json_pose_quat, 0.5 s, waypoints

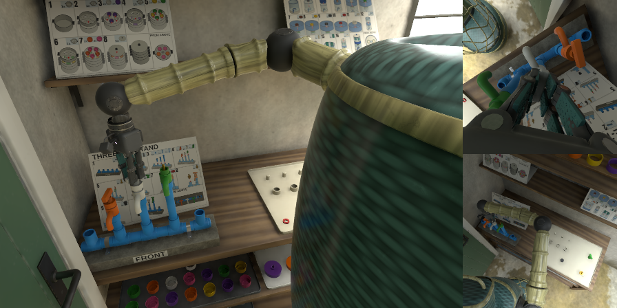R 626 346 307, 1 0 -100, 85 53 1, 14. Base. Camera -90 328 722, 81 -34 -48, -41 -91 -4
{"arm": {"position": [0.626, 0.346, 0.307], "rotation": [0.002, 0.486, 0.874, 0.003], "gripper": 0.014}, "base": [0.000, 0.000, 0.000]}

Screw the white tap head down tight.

{"arm": {"rotation": [-0.002, 0.535, 0.845, 0.003], "gripper": 0.032}}
